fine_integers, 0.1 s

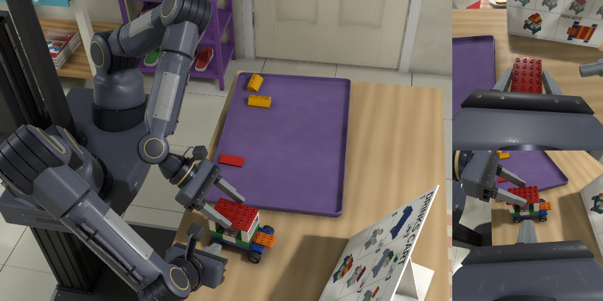R 449 -308 119, 15 81 -57, 98 -19 0, 0. L 458 -189 105, 79 -16 -59, -21 -98 -1, 63. Base. Camera 691 -958 1093, -21 68 -71, 97 22 -7
44914,-30814,11917,-18194,-15000,-9492,0,45825,-18948,10481,27109,-2879,13779,6277,0,0,0

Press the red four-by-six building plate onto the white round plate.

44908,-30792,11980,-18196,-15009,-9496,0,45839,-18911,10877,27101,-2887,13818,5298,26,-9,-3
